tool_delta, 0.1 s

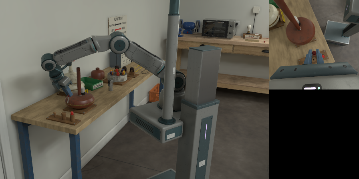R -344 516 1383, 30 87 40, 79 1 -61, 14. Base. Camera 667, 1 33 94, 100 -2 0

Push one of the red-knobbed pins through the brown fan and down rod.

R514505507494486513487 B500500500
